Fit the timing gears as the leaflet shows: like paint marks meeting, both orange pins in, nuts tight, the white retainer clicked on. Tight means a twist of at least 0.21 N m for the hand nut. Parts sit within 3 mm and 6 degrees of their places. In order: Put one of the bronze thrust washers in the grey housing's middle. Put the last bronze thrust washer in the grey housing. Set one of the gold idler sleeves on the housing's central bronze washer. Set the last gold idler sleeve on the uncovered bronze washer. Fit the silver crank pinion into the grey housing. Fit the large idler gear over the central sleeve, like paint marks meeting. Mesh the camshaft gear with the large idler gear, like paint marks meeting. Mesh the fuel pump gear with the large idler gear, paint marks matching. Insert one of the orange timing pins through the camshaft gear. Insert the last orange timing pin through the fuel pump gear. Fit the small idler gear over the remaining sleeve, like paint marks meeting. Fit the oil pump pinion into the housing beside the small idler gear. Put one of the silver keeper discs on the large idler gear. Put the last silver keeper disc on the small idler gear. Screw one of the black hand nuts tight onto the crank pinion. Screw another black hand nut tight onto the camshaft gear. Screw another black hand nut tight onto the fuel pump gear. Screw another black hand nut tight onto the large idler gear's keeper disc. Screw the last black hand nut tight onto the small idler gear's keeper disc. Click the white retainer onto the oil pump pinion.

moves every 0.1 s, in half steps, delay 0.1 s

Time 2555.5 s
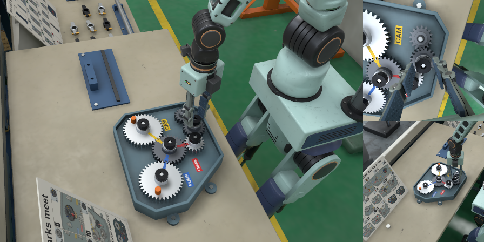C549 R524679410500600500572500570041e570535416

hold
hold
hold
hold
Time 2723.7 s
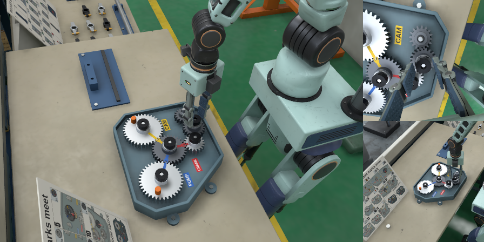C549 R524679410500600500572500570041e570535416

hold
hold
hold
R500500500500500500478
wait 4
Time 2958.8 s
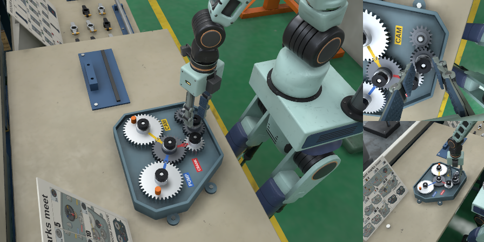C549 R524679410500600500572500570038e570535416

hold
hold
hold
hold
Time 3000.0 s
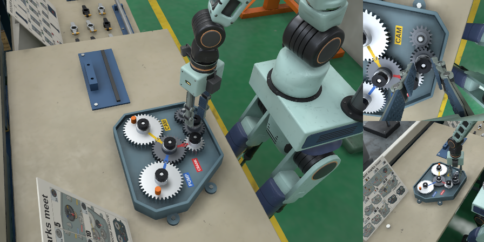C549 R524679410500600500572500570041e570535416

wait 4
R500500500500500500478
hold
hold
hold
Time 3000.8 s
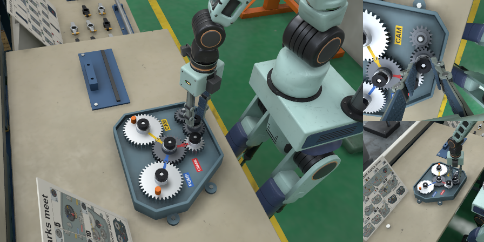C549 R524679410500600500572500570032e570535416

hold
hold
hold
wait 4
R500500500500500500515
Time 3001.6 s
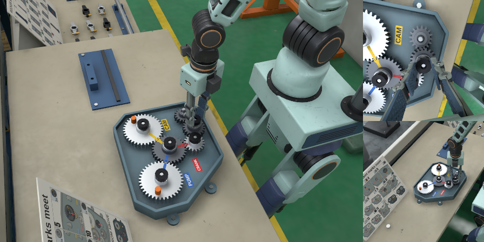C549 R524679410500600500572500570031e570535416

R500500500500500500509
hold
hold
hold
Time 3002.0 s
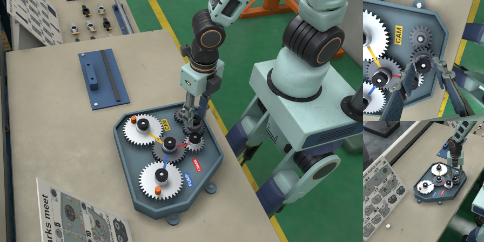C549 R524679410500600500572500570041e570535416

hold
hold
hold
R500500500500500500478
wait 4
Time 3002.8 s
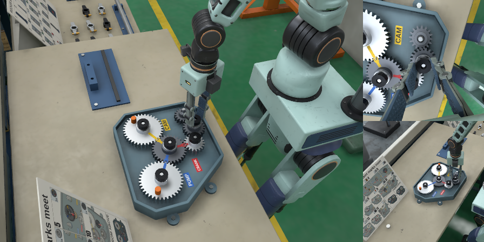C549 R524679410500600500572500570032e570535416

hold
hold
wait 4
R500500500500500500515
R500500500500500500509
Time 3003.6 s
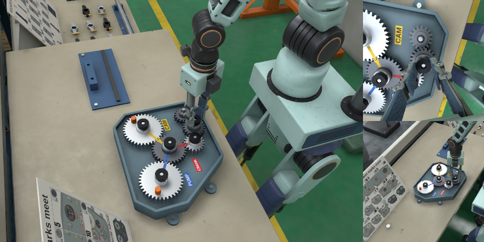C549 R524679410500600500572500570031e570535416

hold
hold
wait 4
R500500500500500500478
hold
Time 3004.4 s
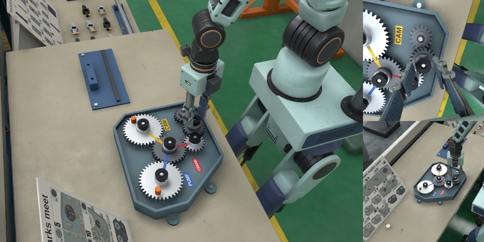C549 R524679410500600500572500570040e570535416

hold
hold
hold
hold
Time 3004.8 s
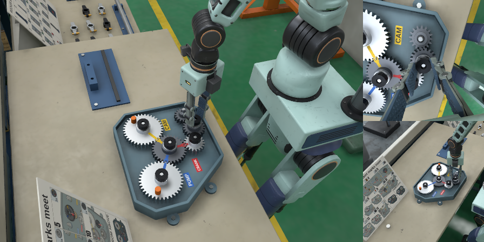C549 R524679410500600500572500570032e570535416

hold
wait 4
R500500500500500500515
R500500500500500500509
hold
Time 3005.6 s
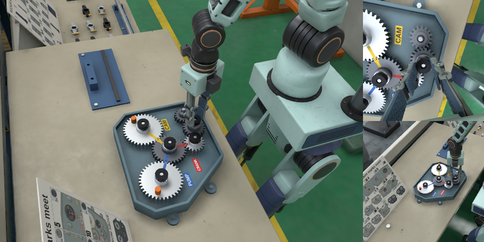C549 R524679410500600500572500570034e570535416

hold
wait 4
R500500500500500500478
hold
hold
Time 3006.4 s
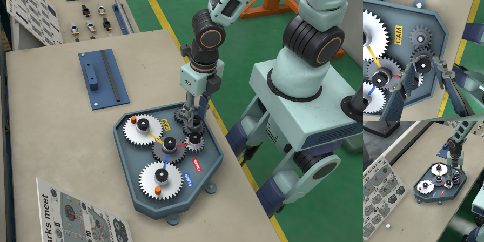C549 R524679410500600500572500570039e570535416

hold
hold
hold
hold
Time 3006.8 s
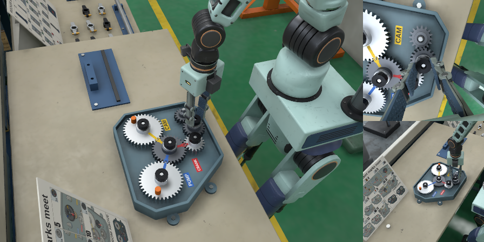C549 R524679410500600500572500570031e570535416

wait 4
R500500500500500500514
R500500500500500500509
hold
hold
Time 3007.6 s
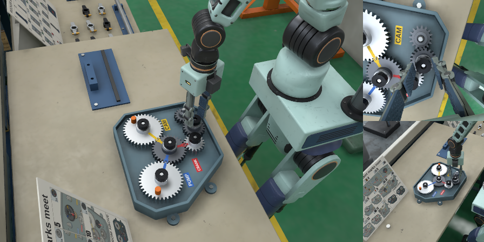C549 R524679410500600500572500570042e570535416

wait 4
R500500500500500500478
hold
hold
hold
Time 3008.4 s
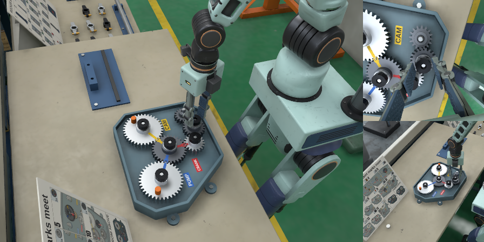C549 R524679410500600500572500570034e570535416

hold
hold
hold
hold
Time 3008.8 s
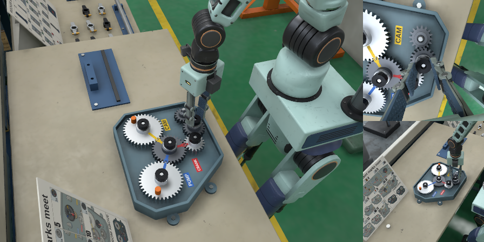C549 R524679410500600500572500570031e570535416

hold
hold
hold
R500500500500500500514
R500500500500500500509
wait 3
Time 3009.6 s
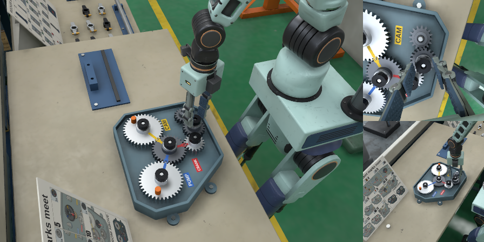C549 R524679410500600500572500570041e570535416

hold
hold
hold
R500500500500500500478
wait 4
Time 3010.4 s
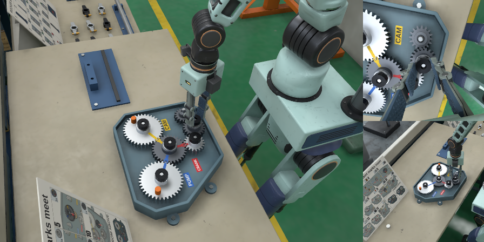C549 R524679410500600500572500570032e570535416

hold
hold
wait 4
R500500500500500500515
R500500500500500500509
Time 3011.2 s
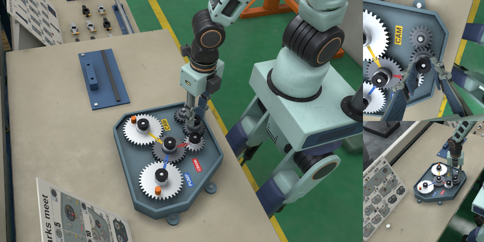C549 R524679410500600500572500570031e570535416

hold
hold
hold
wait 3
R500500500500500500478
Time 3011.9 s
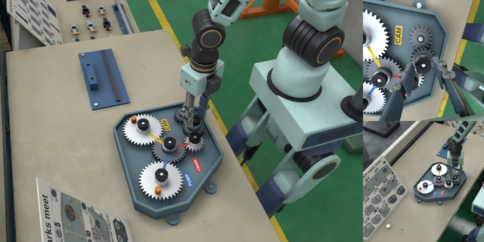C549 R524679410500600500572500570041e570535416

hold
hold
hold
hold
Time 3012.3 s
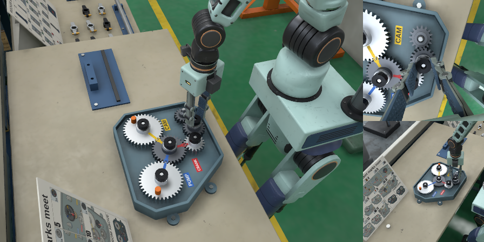C549 R524679410500600500572500570032e570535416

hold
hold
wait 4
R500500500500500500515
R500500500500500500509
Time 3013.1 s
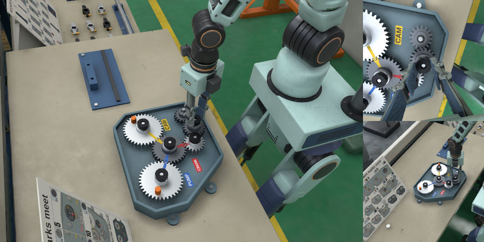C549 R524679410500600500572500570031e570535416

hold
hold
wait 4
R500500500500500500478
hold
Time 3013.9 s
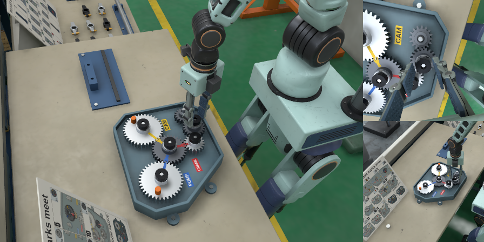C549 R524679410500600500572500570041e570535416

hold
hold
hold
hold
